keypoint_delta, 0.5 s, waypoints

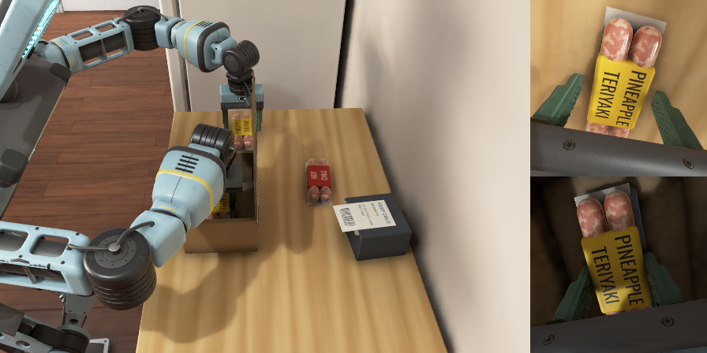R -102 787 802, -2 98 21, 100 1 5, 52. L -58 794 1110, -1 100 1, -100 0 -7, 76. Base. Camera 1623, 0 66 75, 100 0 0

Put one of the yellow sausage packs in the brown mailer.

R500499500476500499524500501 L500500500504499500495499500 B500500500
